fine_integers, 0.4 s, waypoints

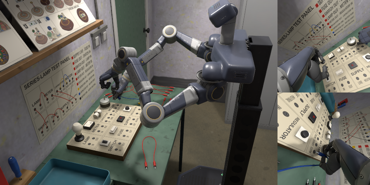R 655 -17 80, 42 -11 -90, 26 96 1, 0, tips 18 36 106, 19 56 107, 7 45 63, -10 43 56, -22 42 51. L 569 228 283, 0 0 -100, -100 0 0, 10, tips 18 -30 106, 18 -65 107, 6 -43 75, -10 -40 66, -22 -39 60. Base. Camera 78 1194 874, 29 -82 -50, -95 -30 -5
65501,-1687,7969,3602,26690,-735,0,1795,3576,10559,1864,5618,10718,666,4468,6286,-989,4324,5567,-2188,4200,5090,56888,22785,28328,22206,-22197,-21,958,1768,-2952,10635,1783,-6483,10730,629,-4337,7461,-986,-4029,6639,-2151,-3916,5992,0,0,0

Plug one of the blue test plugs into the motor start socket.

66942,1413,8088,-58,24261,141,10,1977,4958,9801,2162,4234,9878,666,4470,6277,-1001,4348,5554,-2118,4116,5161,56882,22781,28313,22219,-22201,-17,1019,1714,-2869,10652,1766,-6425,10747,621,-4325,7430,-999,-4024,6587,-2118,-3930,5969,-15,-1,0
